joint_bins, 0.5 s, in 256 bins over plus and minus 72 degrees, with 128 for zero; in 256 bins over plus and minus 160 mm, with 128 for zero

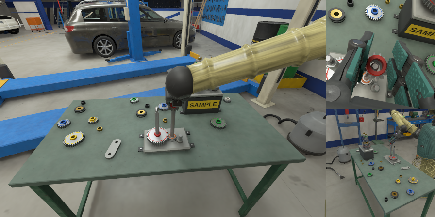R joints 144 44 51 135 -111 -71 -78, 653 -169 255, 72 -14 -68, -19 -98 0, 32. Torso joints 498. Base. Head -11 35. Camera 136 -18 583, 80 -16 -58, -20 -98 0

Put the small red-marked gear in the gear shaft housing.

115 126 123 133 109 127 142 49 129 128 128 128 128 128
